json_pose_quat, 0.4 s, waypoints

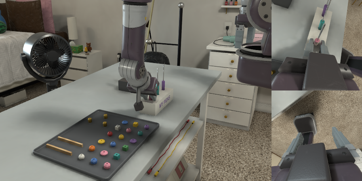R 313 -270 997, 0 0 -100, 0 -100 0, 94. L 446 174 849, 30 -68 -67, -91 -41 0, 23. Base. Camera -163 826 1206, 68 -65 -35, -69 -72 -1
{"right": {"position": [0.313, -0.270, 0.997], "rotation": [0.000, -1.000, 0.000, 0.001], "gripper": 0.094}, "left": {"position": [0.446, 0.174, 0.849], "rotation": [0.221, 0.767, -0.498, 0.339], "gripper": 0.023}, "base": [0.000, 0.000, 0.000]}

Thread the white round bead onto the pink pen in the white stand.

{"left": {"position": [0.421, 0.287, 0.848], "rotation": [0.169, 0.891, -0.331, 0.260], "gripper": 0.027}}
